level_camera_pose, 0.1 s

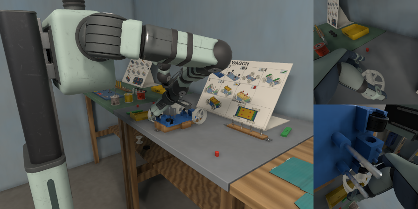R -17 328 942, -22 54 81, -78 40 -48, 49, tips 12 -3 105, 12 80 106, 6 38 53, -9 36 47. L 112 301 1198, 58 79 18, 30 0 -96, 60, tips 13 10 103, 13 -88 104, 5 -36 62, -8 -34 55. Base. Camera 374, -1 28 96, 100 4 0
R496582486478554581422540452049t500500500i500500500m500500500r500500500 L528575549558579518530500404060t500500500i500500500m500500500r500500500 B500500500

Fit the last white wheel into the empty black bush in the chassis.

R496582484478554581422540452034t500521501i501480501 Li500499500
